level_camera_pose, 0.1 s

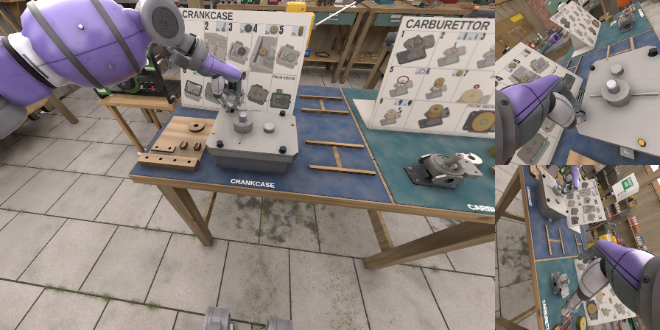R 413 118 111, 35 91 23, -54 0 84, 96, tips 15 -12 123, 21 106 124, 4 106 125, -13 107 122. L -46 257 423, 5 100 3, -88 6 -47, 0, tips 18 -36 123, 16 -57 125, 7 -44 65, -10 -41 57. Base. Camera 360, 0 77 63, 100 0 0
R603529278535591523446500584096t500500500i500500500m500500500r500500500 L488564356505600503412506453000t500500500i500500500m500500500r500500500 B500500500

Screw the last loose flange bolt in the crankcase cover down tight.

L489564356505600502405506470000t502464480i508535478m500500499
